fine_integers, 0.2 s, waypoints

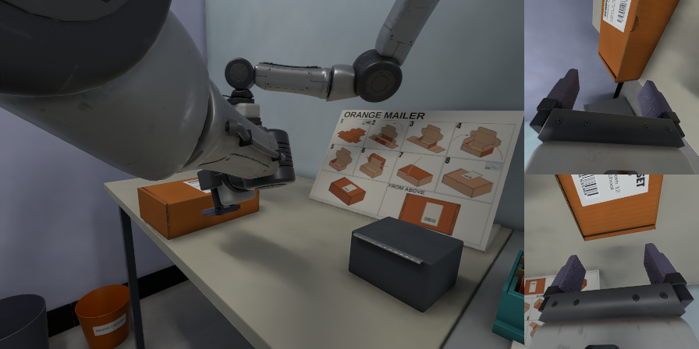R 470 -84 174, 0 1 -100, 100 -2 0, 94. L 338 107 126, 93 -1 -38, -38 1 -93, 94. Base. Camera -85 368 260, 70 -67 -23, -69 -72 1
47030,-8403,17368,-22355,-22002,-59,9389,33847,10666,12621,-14750,15026,-10019,9386,0,0,0

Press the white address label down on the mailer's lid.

done
